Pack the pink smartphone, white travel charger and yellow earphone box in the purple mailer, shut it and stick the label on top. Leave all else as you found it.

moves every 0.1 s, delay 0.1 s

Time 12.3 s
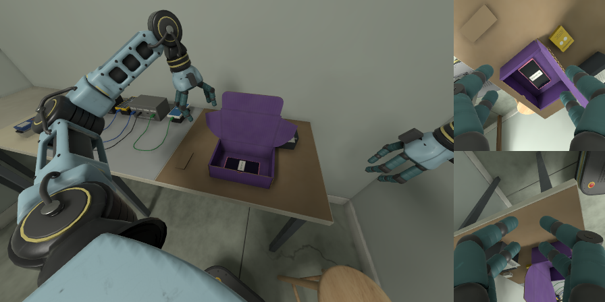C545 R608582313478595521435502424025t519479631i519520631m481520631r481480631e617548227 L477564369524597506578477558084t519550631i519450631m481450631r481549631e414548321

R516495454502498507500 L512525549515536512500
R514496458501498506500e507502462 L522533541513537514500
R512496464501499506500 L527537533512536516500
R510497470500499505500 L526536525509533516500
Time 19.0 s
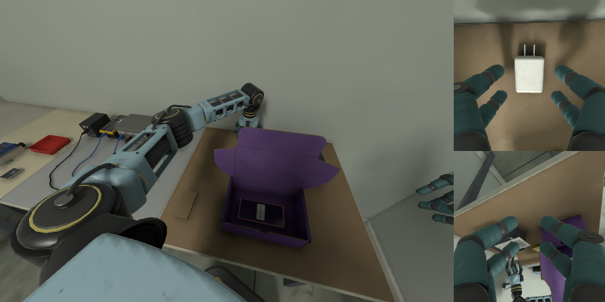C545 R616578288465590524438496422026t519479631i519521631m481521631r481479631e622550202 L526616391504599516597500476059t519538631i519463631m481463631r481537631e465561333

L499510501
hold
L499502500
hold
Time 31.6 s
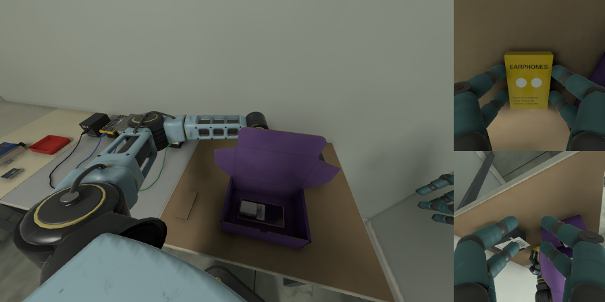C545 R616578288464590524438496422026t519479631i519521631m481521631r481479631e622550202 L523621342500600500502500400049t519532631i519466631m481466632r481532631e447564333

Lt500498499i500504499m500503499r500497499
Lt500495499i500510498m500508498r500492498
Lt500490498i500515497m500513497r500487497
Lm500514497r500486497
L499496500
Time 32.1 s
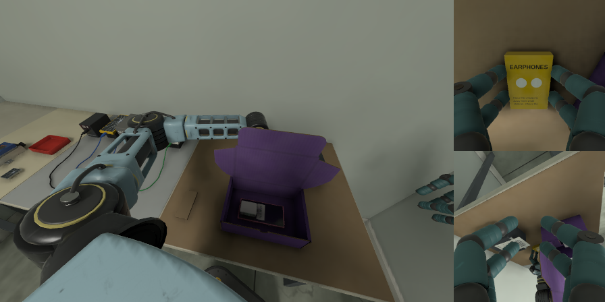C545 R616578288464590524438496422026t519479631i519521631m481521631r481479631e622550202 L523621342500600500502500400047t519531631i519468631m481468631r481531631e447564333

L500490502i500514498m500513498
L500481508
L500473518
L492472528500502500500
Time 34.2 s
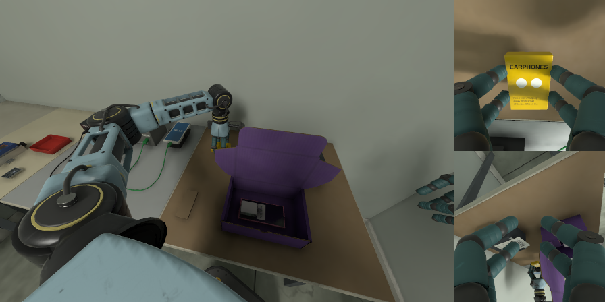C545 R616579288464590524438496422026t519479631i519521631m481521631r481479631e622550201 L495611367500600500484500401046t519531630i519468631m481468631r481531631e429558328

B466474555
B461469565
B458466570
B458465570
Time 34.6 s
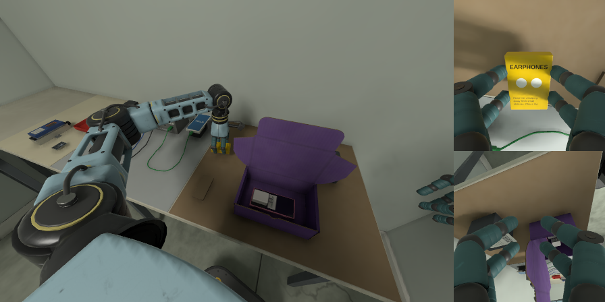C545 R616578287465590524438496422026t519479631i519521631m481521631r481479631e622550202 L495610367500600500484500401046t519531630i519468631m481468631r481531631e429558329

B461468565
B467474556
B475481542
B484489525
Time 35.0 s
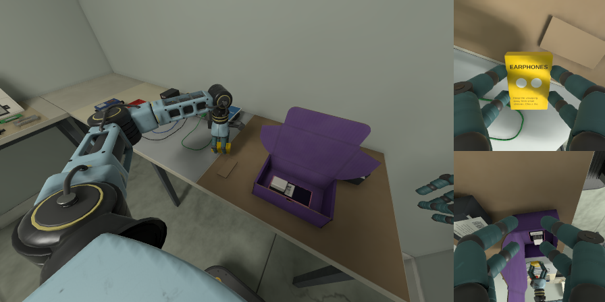C545 R617578288465590524438496422026t519479631i519521631m481521631r481479631e622550203 L496610368500600500484500401046t519531630i519468631m481468631r481531631e429558330

hold
hold
hold
hold
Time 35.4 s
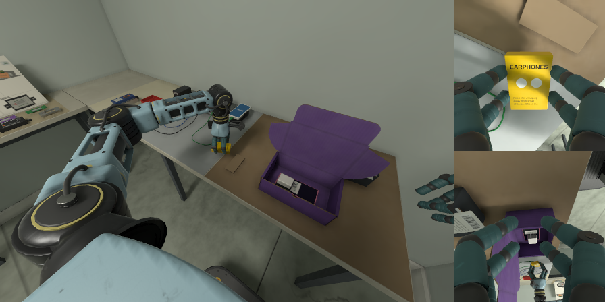C545 R617579288464590524438496422026t519479631i519521631m481521631r481479631e622550203 L496610368500600500484500401046t519531630i519468631m481468631r481531631e429558330

hold
hold
hold
hold
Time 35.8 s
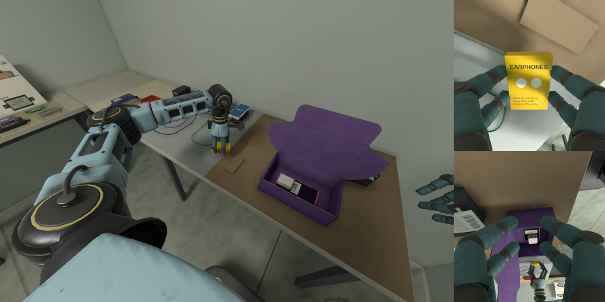C545 R616578288465590524438496422026t519479631i519521631m481521631r481479631e622550202 L495610367500600500484500401046t519531630i519468631m481468631r481531631e429558329

hold
hold
L505496495500501500500
L512492490500503500500
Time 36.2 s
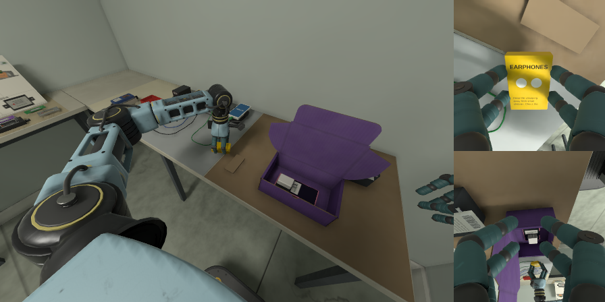C545 R616578288465590524438496422026t519479631i519521631m481521631r481479631e622550202 L495610367500600500484500401046t519531630i519468631m481468631r481531631e429558329

L525486480500505501500
L537480472499508501500
L548476464499510501500
L554474460499511501500
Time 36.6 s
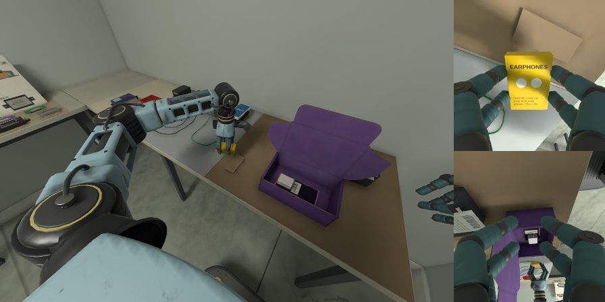C545 R616578288465590524438496422026t519479631i519521631m481521631r481479631e622550202 L502607362499600500479500402046t519531630i519468631m481468631r481531631e433558331

L559473456499511501500
L562474454499512501500
L565477453499512501500
L567482452500512500500e565486499
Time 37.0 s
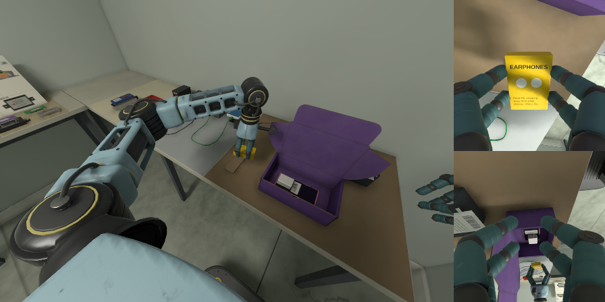C545 R616578288465590524438496422026t519479631i519521631m481521631r481479631e622550202 L521598349497600499467498406046t519531630i519468631m481468631r481531631e449556334

L569488451500511500500e566482494
L571492451500511499500
L571497451500510498500
L570501453500509497500
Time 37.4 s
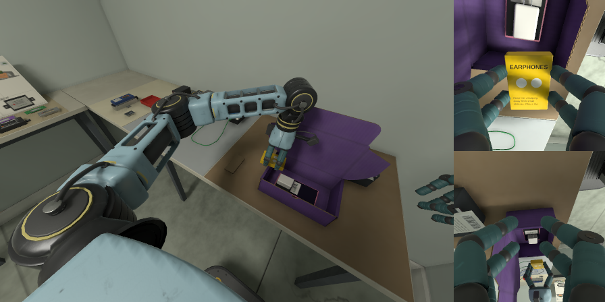C545 R616579288465590524438496422026t519479631i519521631m481521631r481479631e622550202 L544594333496600499454497411046t519531630i519468631m481468631r481531631e471551333

L562503458501508496500
L553504465501506496500
L538503474501505497500
L525503483
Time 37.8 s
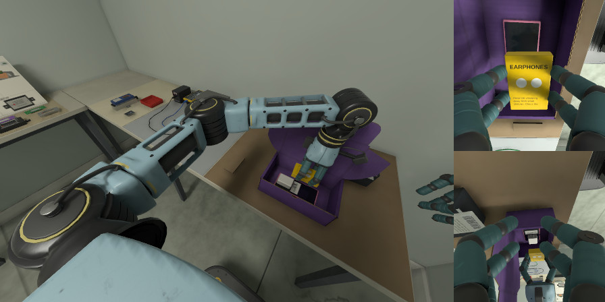C545 R616578288464590524438496422026t519479631i519521631m481521631r481479631e621550202 L566594319498600500446499416046t519531630i519468631m481468631r481531631e491550324

L512502491
L504501497
hold
hold
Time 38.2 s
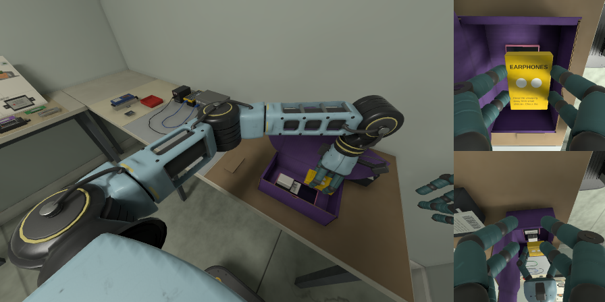C545 R616578288464590524438496422026t519479631i519521631m481521631r481479631e621550202 L573595314499600500444500417046t519531630i519468631m481468631r481531631e497549320

L499499500500500499500
hold
L500502500
L500507502
L502517504500501500500
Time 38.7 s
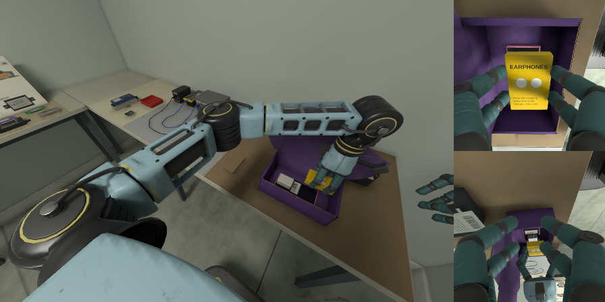C545 R616578288464590524438496422026t519479631i519521631m481521631r481479631e621550202 L573595314500600500444500417046t519531630i519468631m481468631r481531631e497550320

L504529507
L504537507
L503541505500501500500
L501537502
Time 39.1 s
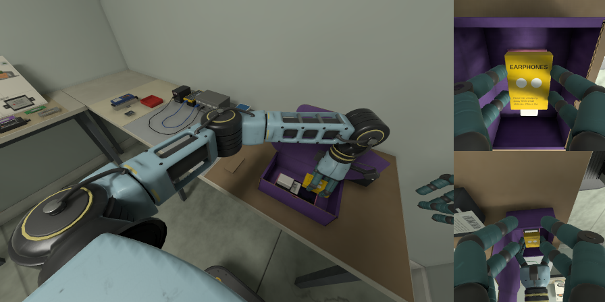C545 R616578288464590524438496422026t519479631i519521631m481521631r481479631e621550202 L575605317500600500443500418046t519531630i519468631m481468631r481531631e498553319

L499532500
L499524500
L498516499
L498509500
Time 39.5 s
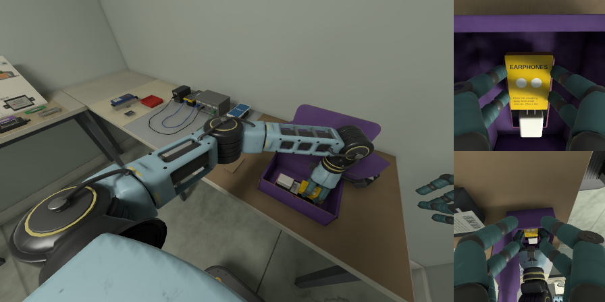C545 R616578288464590524438496422026t519479631i519521631m481521631r481479631e621550202 L575615317500600500443500418046t519531630i519468631m481468631r481531631e499558318

L498504500
L499501500
hold
hold
hold
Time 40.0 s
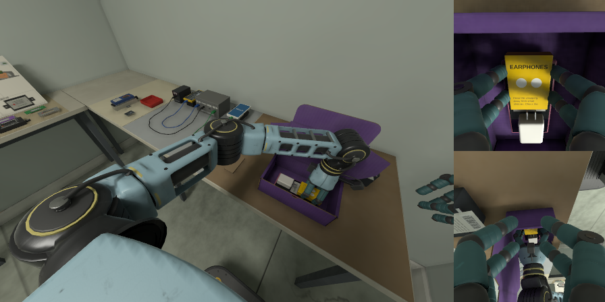C545 R616578288464590524438496422026t519479631i519521631m481521631r481479631e621550202 L575617317500600500442500418046t519531630i519468631m481468631r481531631e499559318

hold
hold
L498499500
hold
hold
L498499500
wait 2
R499499501 L499498500t500496499i500507499m500506499r500493499
R499499503501500501500 L499496500t500501500i500501500m500501500r500501500
R500498506502500502500 L499493499t500502500i500498500m500498500r500502500
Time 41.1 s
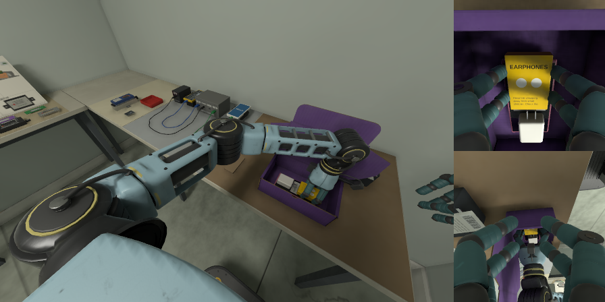C545 R616578288464590524438496422026t519479631i519521631m481521631r481479631e621550202 L575617317500600500443500418047t519531630i519468631m481468631r481531631e498559319

R501497509504500504500 L498488499t500504500i500496500m500496500r500504500
R503497512505499506500 L497476498t500507500i500493500m500493500r500507500
R504496516506499507500 L496462497t500507500i500493500m500493500r500507500
R505496520508499508500 L493450493i500496500m500496500r500505500
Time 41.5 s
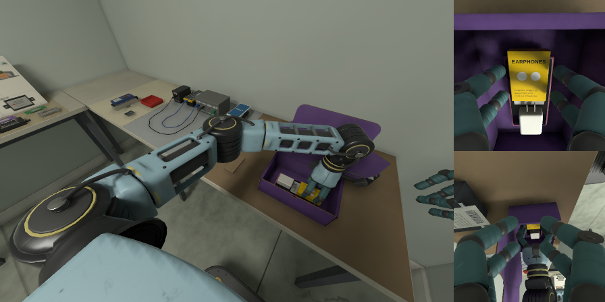C545 R617578291460587527439496421026t519479631i519521631m481521631r481479631e621550204 L575612317500600500442500418057t519537631i519463631m481463631r481536631e498558319

R505495522509499509500 L491446491r500502500
R504496516507499507500 L491459492
R501497509
hold
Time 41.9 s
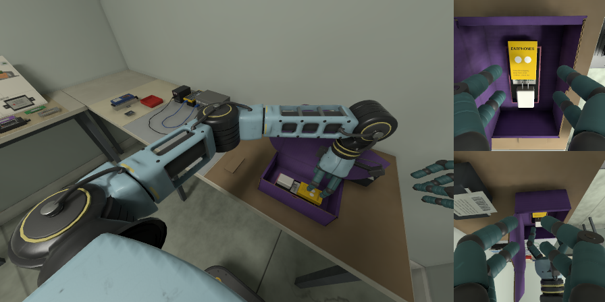C545 R619576298451581534440497420026t519479631i519521631m481521631r481479631e621552209 L573597315500600500443501418063t519540630i519460631m481461631r481539631e497550320

L498498499
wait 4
R498499500
hold
hold
R500498508503500504500 L482483507499499498500t500487500i500512500m500512500r500488500
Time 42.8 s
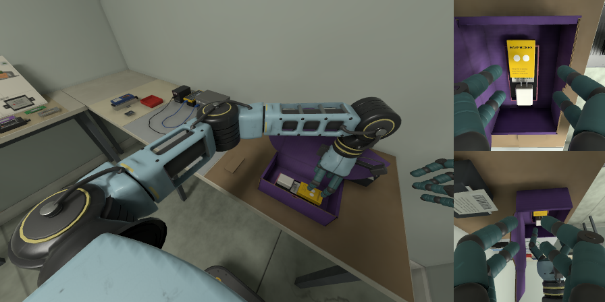C545 R619576298451580534440497420026t519479631i519521631m481521631r481479631e621552210 L573596314500600500443500418063t519540630i519460631m481461631r481539631e497550321

R501497517507499507500 L465467514498499496500
R500496523509498510500 L448456526497498493500t500488500i500512500m500512500r500488500
R497497525509498509500 L439456534496498492500t500490500i500512500m500511500r500489500
R494499523508498508500 L436458541495498491500t500497500i500505499m500505499r500495499
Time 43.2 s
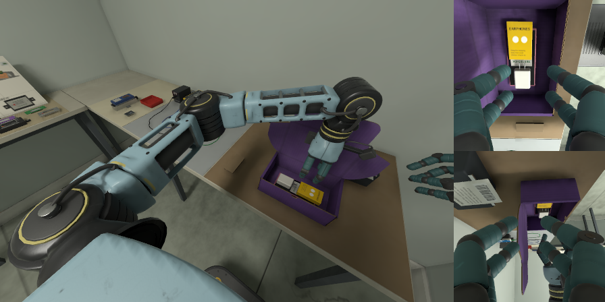C545 R619575304444573538442498419026t519479631i519521631m481521631r481479631e620553213 L562586319505600498444502417039t519527631i519472631m481472631r481528631e487547327

R492501521508498507500 L437459546495498491500t500497500i500504500m500504500r500496500
R489505518506499506500 L442460551494499491500t500499500i500503499m500503499r500497499
R487509515504499504500 L450462557494499491500t500495499i500508498m500508498r500493498
R486512513e497504507 L466467562493500491500t500499500i500502500m500502500r500499500
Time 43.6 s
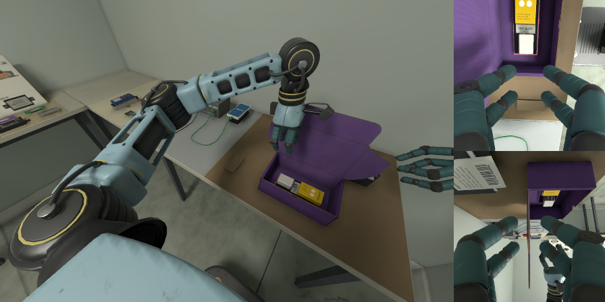C545 R617576311438565543443500418026t519479631i519521631m481521631r481479631e619556219 L543572335517598493445503416029t519523631i519477631m481477631r481523630e465546334

R485513511 L484474564493501492500t500497499i500506499m500506499r500495499
R486512509 L500483560494502494500t500500501i500500501m500500501r500501501
R488511507 L511493552495502496500t500497499i500505499m500505499r500495499
R490510505 L515508535497501497500t500501501i500497501m500497501r500502501
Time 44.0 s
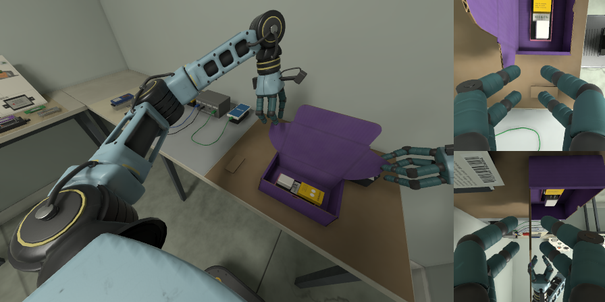C545 R612580315437564543444500417026t519479631i519521631m481521631r481479631e618557221 L538564355525596484444501417022t519520630i519482630m481482630r481519630e460544334

R491508504 L515520520499501498500
R492506503 L512528506
R493504503 L509529499
R494503502 L506524496
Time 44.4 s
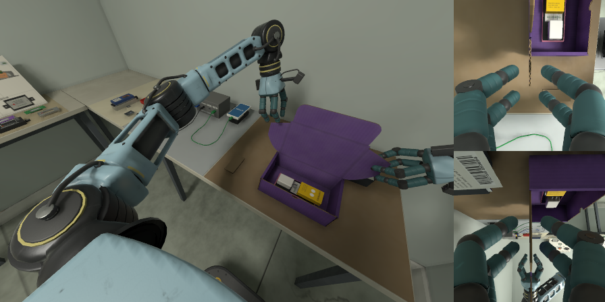C545 R610583317437564543444500417026t519479631i519521631m481521631r481479631e618559221 L543571362527595481443500418025t519521631i519480631m481480631r481521631e467544333

R496502501 L504516496
L502509497
hold
hold
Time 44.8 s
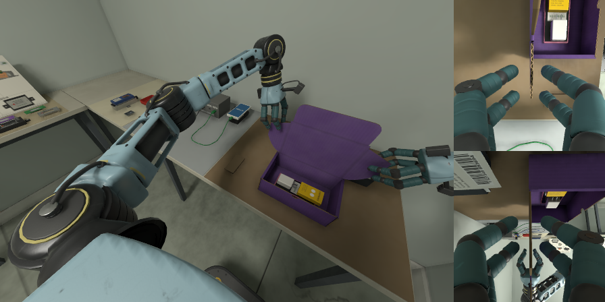C545 R609584317437564543444500417026t519479631i519521631m481521631r481479631e618559222 L545576361527595482443500418026t519521631i519479631m481479631r481521631e467547333

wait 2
R498500500t500505500i500495500m500495500r500505500 L499500499t500495500i500505500m500505500r500496500
L499501499
R498501500t500505500i500495500m500495500r500505500 L499502499t500495500
R498501500t500505500i500495500m500495500r500505500 L499502499t500495500i500505500m500505500r500496500
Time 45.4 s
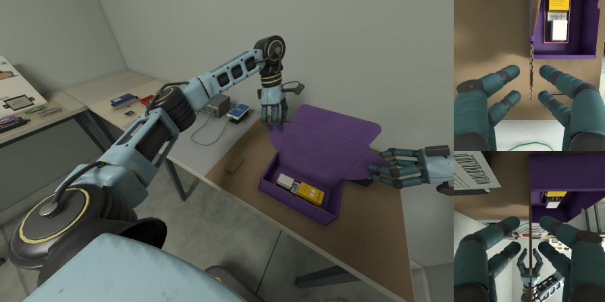C545 R608584317437564543444500417019t519483631i519518631m481518631r481482631e618559222 L545576361527595482443500418020t519518631i519482631m481482631r481519631e467548333

R498501501t500505500i500495500m500495500r500505500 L500502499t500495500i500505500m500505500r500496500
R497501501t500505500i500495500m500495500r500505500 Lt500495500i500505500
Rt500505500i500495500m500495500r500505500 L500501499t500495500i500505500m500505500r500496500
R498501500t500505500i500495500m500495500r500505500 L499501498t500495500i500505500m500505500r500496500
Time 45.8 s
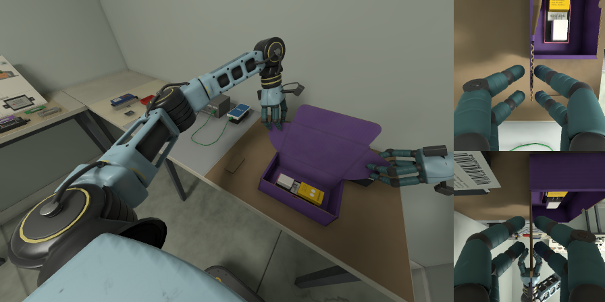C545 R608585318437564543444500417008t519488631i519513631m481513631r481487631e617560222 L545577361527595482443500418009t519512631i519487631m481487631r481515631e467548333

Rt500505500i500495500m500495500r500505500 Lt500495500i500505500m500505500r500496500
Rt500505500i500495500m500495500r500505500 L499500499t500495500i500505500m500505500r500496500
Rt500501499i500498499m500498499r500501499 Lt500500499i500499500m500505500r500496501
Rt500507496i500489495m500490495r500509495 L500500499500499500500i500499500m500499500r500496501
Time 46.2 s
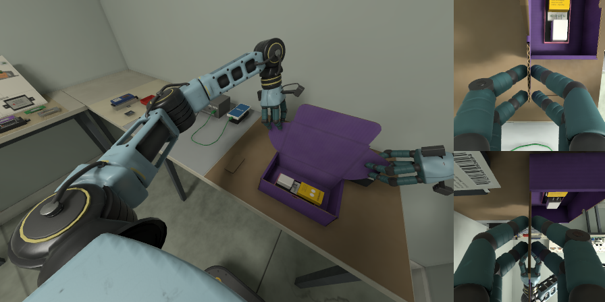C545 R608585318437564543444500417000t519493632i519509632m481509632r481492631e617560222 L545578361527595482443500418000t519508632i519491631m481492631r481510631e467548334

R498500498500503500500t500512493i500481490m500481490r500518490 L499500498500496500500t500498499i500502499m500501499r500501500
R497500496500508500500t500516492i500476486m500477487r500523487 L498500496500492500500t500491497i500511495m500510495r500492495
R495499493500515500500t500515492i500477487 L496500493500485500500t500486495i500520491m500520490r500484491
R492499491500522500500r500521488 L495499491500478500500t500483492i500524487m500525486r500478487
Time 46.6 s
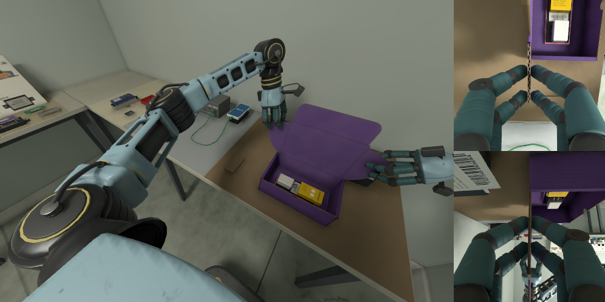C545 R608585318438564545441500419000t519494630i519507631m481507631r481493630e618560220 L545578360527595483446500416000t519508631i519492631m481492631r481509631e466548333

R490499490500527500500i500478487 L494499489500472500500r500479488
R489499490500530500500 L495499487500469500500i500523487
R488500491500530500500e504492463 L496499486499467500500
R486500492500530500500e503487468 L497499486499467500500r500480489
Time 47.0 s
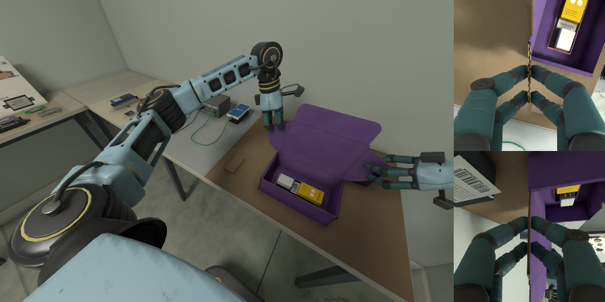C545 R606585316453565560421500439000t519494630i519507631m481507631r481494630e621560207 L544578358531595492472501404000t519507631i519494631m481494631r481507630e459550334

R486500493500530500500e502487475 L499499486499467499500
R485500494500531501500e501490482 L500500486500467499500
R484500495501531501500e500494492 L501500486501466499500
R484501496502530500500e500499498 L501500485501467499500
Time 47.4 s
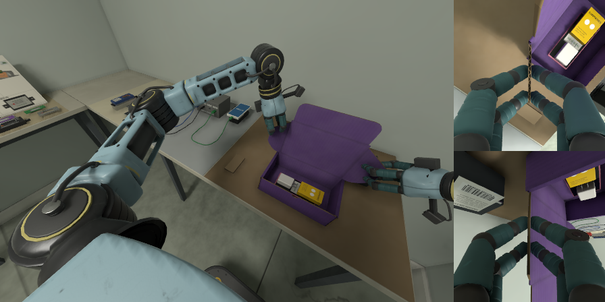C545 R602585314477565573405501470000t518494630i519507630m481507631r481494630e622556198 L543577354533594503510500400000t519507631i519494631m481494631r481507630e455550335

R483501497503530499500 L501501484502467498500
R483502498503530499500 L502501484502467497500
R483502499504530499500 L503501484503467495500
R484502500505530499500 L503502484503468494500
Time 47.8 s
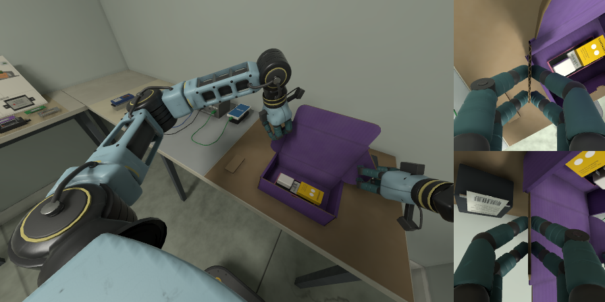C545 R598586313504563578400502504000t518494630i519507630m481507631r481493630e622556198 L544578349530594518546502411000t519507631i519494631m481494631r481507630e454549335

R484503500506530498500 L503503484504469493500
R484504501507530498500 L503504484505469492500
R484504501509530498500 L501506483507472490500
R485505501510528498500 L500507483508475489500
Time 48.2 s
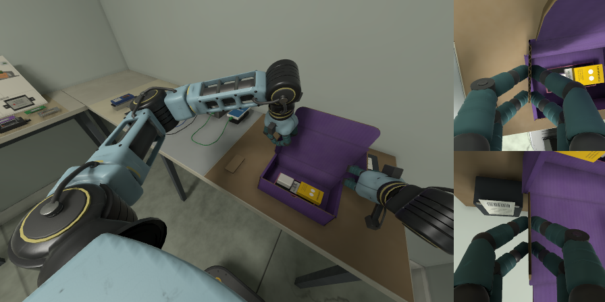C545 R593586313531558576407502537000t518494630i519507630m481507631r481494630e621560209 L545579344528590533574501433000t519507631i519494631m481494631r481507630e457549335

R486507498513524496500e486517540 L496511483512484488500
R487510496516518492500e487517530 L492515482516491487500
R488515491520510488500 L488519482520498486500
R490519487523503485500 L487521483521502486500
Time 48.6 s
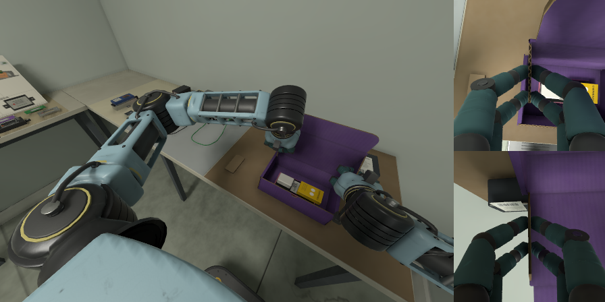C545 R589588312554545571421498561000t519494630i519507630m481507631r481494630e617566222 L545582339530581550587498451000t519507631i519494631m481494631r481507630e457551335

R492519486522497484500 L488520486519505488500
R495517488518495485500 L490517490516505492500
R497513491512495488500 L493512494512504495500
R498510494507496492500 L495508496508503497500
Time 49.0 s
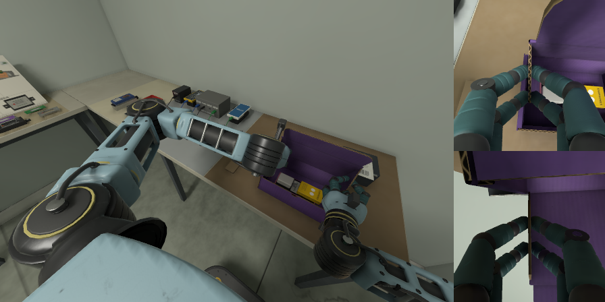C545 R587594308559516579420497561000t519494630i519507630m481507631r481494630e615573221 L541588334542564565585497447000t519507631i519494631m481494631r481507630e451555335

L497503497505502498500
R499503498501499498500
hold
hold
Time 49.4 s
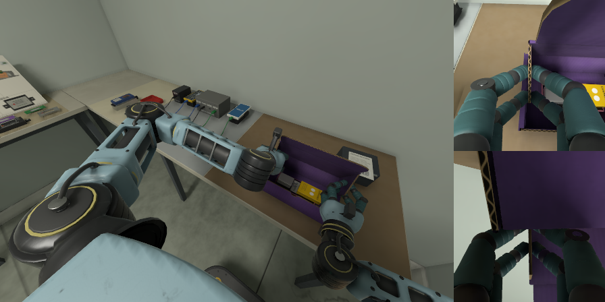C545 R586596307557507582418498557000t518494630i519507630m481507631r481494630e615574219 L540590333546557568583499445000t519507631i519494631m481494631r481507630e449557334

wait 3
L500499499
hold
hold
L499495497t500492496i500512494m500512494r500490495
L496490494t500501500i500501500m500499500r500499500
L492481487t500502500i500498500m500498500r500502500
L489474481499500500500t500504500i500496500m500496500r500504500
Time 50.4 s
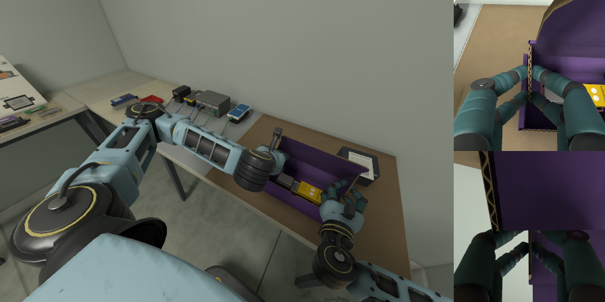C545 R586595307557507582418498557000t518494630i519507630m481507631r481493630e615574219 L540589333546557568583499445000t519508631i519493631m481493631r481508630e449557334

L494470473494500502500t500510499i500489499m500491499r500511500
L503471466488501506500t500522500i500476499m500477499r500523501
R502501499m500477486r500519489 L515470458481503510500t500527500i500471499m500470499r500527501
L524470452475504512500t500520500i500479500m500478500e547469497
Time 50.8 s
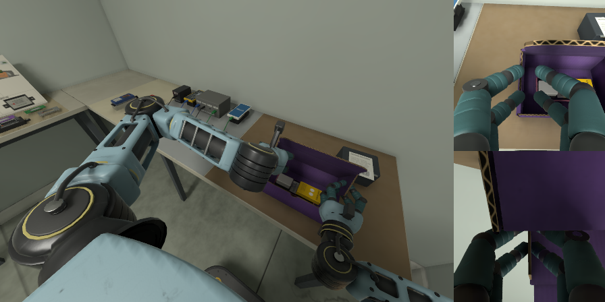C545 R586596307557507582418499557000t518494630i519507630m481507631r481494630e616574219 L538580325545562565583497445019t518518631i519483631m481483631r481517631e453553335

L529467450471503512500m500489500e548458492
L532465450469500510500e547459488
L533461457469494505500i500499500e540461485
L534459466471487500500e535468484
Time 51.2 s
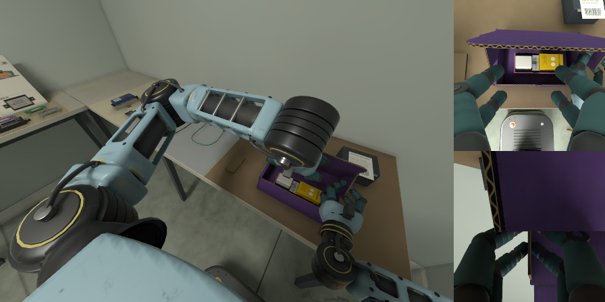C545 R586596307557507582418499557000t518494630i519507630m481507631r481494630e615574219 L546570310537583542582492444059t518538631i519462631m481462631r481537631e468541333

L534457482474478495500
L533459496477470492500
L533466511480463492500
L533473521482460493500
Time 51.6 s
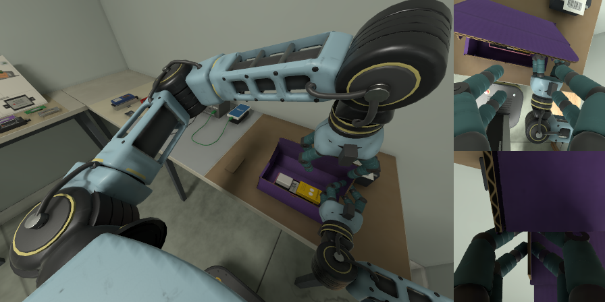C545 R586596307557507582418499557000t518494630i519507630m481507631r481494630e615574219 L558557301532592521591475468060t518538631i519462631m481462631r481538631e479532328

L533482530485458496500
L532488535487458498500
L531495537488457500500
L529501536489457500500
